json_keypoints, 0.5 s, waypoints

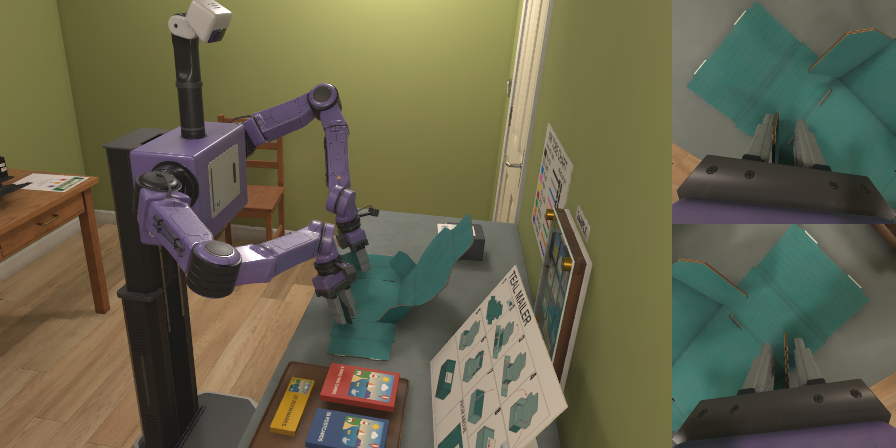R 488 -149 33, 33 -6 -94, -51 -85 -12, 30. L 487 128 32, 32 6 -94, 51 -85 12, 30. Base. Camera 693 -1317 795, -18 90 -40, 98 20 2
{"right": {"points": [448.0, -141.4, 145.9, 500.7, -127.5, 36.1, 475.3, -170.1, 29.9]}, "left": {"points": [447.7, 119.9, 145.5, 499.4, 106.2, 35.2, 473.6, 148.9, 29.2]}, "base": [0.0, 0.0, 0.000]}

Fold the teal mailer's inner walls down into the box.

{"right": {"points": [434.7, -139.9, 186.9, 489.8, -122.0, 77.6, 459.3, -173.0, 70.3]}, "left": {"points": [434.3, 119.1, 185.5, 488.5, 101.5, 75.7, 457.3, 152.5, 68.6]}, "base": [-0.1, 0.0, 0.000]}
